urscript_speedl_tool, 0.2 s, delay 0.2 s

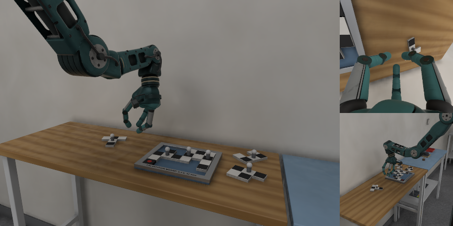R -116 235 765, -38 90 21, -59 -40 70, 29, tips 0 -23 152, 20 12 152, -19 11 152. Camera 328, 0 24 97, 100 -1 0

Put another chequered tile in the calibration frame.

speedl(in_tool([0.013, 0.135, 0.099, 0.06, 0.09, -0.29]), a=5)
rq_move(205)
set_thumb([0.000, 0.000, 0.000])
set_index([0.000, 0.000, 0.000])
set_middle([0.000, 0.000, 0.000])
